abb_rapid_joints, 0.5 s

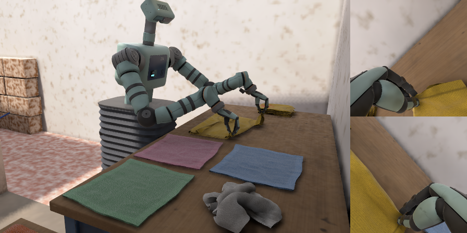R joints 38 24 -25 101 37 -94 66, 579 -144 834, 13 1 -99, 99 0 13, 1, tips 13 30 105, 18 44 106, 4 44 105. L joints 52 23 -22 84 39 -98 72, 650 169 873, 10 1 -99, -98 -18 -10, 0, tips 13 -33 105, 18 -46 105, 4 -42 105. Torso joints 220. Base. Camera 888 -1347 1214, -43 87 -25, 89 45 1
T_ROB_R: MoveAbsJ [38.5,23.9,-24.9,100.6,36.9,-93.8,66.4], vmax, fine, tool0;
T_ROB_R: g_MoveTo 1.2;
T_ROB_R: Set_thumb [12.6,30.2,105.0];
T_ROB_R: Set_index [18.1,43.8,105.8];
T_ROB_R: Set_middle [3.6,44.0,105.3];
T_ROB_L: MoveAbsJ [52.1,23.1,-22.5,83.8,39.3,-97.6,72.3], vmax, fine, tool0;
T_ROB_L: g_MoveTo 0.0;
T_ROB_L: Set_thumb [13.1,-32.8,104.7];
T_ROB_L: Set_index [18.1,-45.7,105.2];
T_ROB_L: Set_middle [3.5,-42.0,105.2];
Set_torso [220.4];
Set_base [0.0,0.0,0.0];

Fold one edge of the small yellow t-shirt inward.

T_ROB_R: MoveAbsJ [35.7,24.6,-25.7,106.1,32.5,-92.9,67.8], vmax, fine, tool0;
T_ROB_R: g_MoveTo 0.0;
T_ROB_R: Set_thumb [12.7,33.1,104.2];
T_ROB_R: Set_index [17.7,42.3,104.7];
T_ROB_R: Set_middle [3.8,42.4,104.8];
T_ROB_L: MoveAbsJ [48.3,23.9,-20.1,96.8,42.1,-106.7,74.9], vmax, fine, tool0;
T_ROB_L: Set_thumb [13.3,-32.9,104.5];
T_ROB_L: Set_index [18.2,-43.6,105.4];
T_ROB_L: Set_middle [3.5,-41.0,105.2];
Set_base [-0.1,0.0,0.0];
